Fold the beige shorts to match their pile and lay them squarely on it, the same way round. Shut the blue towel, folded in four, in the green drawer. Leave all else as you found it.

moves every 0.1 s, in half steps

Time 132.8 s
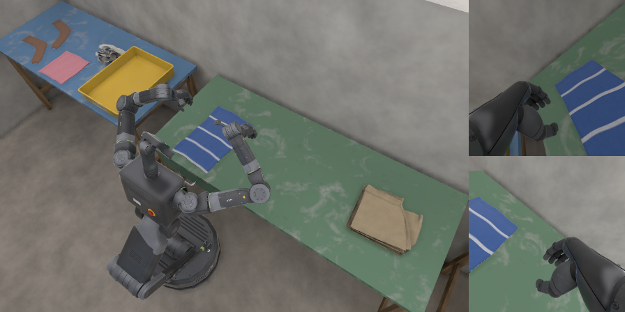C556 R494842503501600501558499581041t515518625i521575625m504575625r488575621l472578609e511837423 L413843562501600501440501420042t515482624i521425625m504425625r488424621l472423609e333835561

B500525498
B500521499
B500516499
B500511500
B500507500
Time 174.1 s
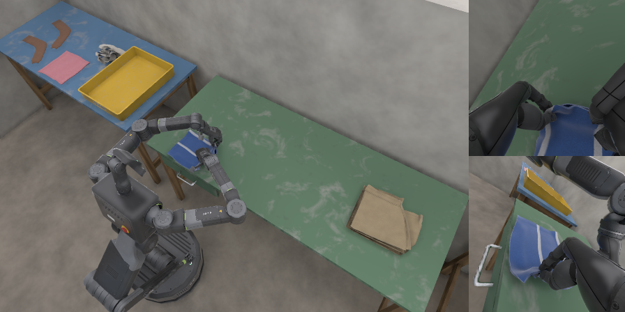C556 R431896505489598519453478585000t513536624i522547625m505549627r487547621l472549610e484854407 L450896533490599491402489484001t519463626i523445627m509448626r487453622l472451609e354854530

R496494500
L498496500
hold
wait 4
R496500498
hold
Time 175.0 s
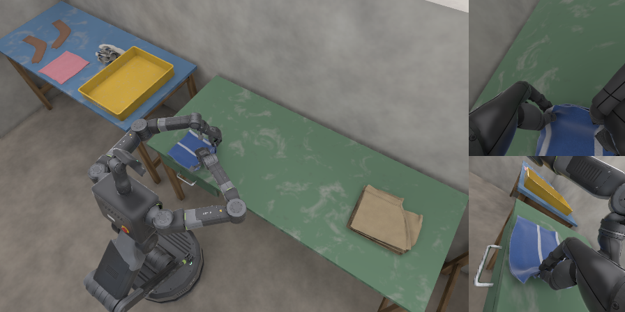C556 R431895505490598518453479586000t513536624i522547625m505549627r487547621l472549610e484854408 L450895533491599492402489484001t519463626i523445627m509448626r487453622l472451609e353853531

hold
hold
R492492504 L492494502
R486484507498500500500 L486488507
R480476509 L481484513502500498500
R477474511496500500500 L479482515
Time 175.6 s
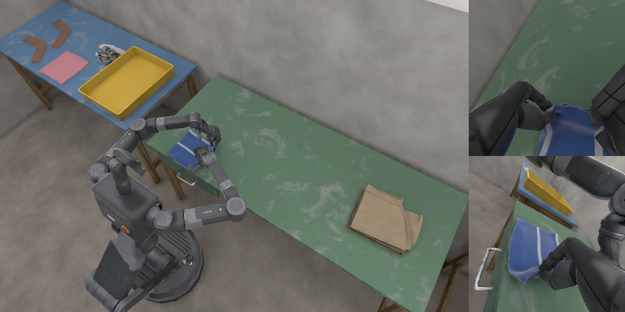C556 R429893507490598517453480586000t513536624i522547625m505549627r487547621l472549610e483853410 L448894535491599492402490484001t519463626i523445627m509448626r487453622l472451609e351853532

R473472511 L477480517502500498500e475488513
R471470515496500498500 L475480517502500496500e473486515
R469470514496500498500 L473480519
R467470516494500496500 L473480519500500496500
R467472516494500494500 L473480521498500494500
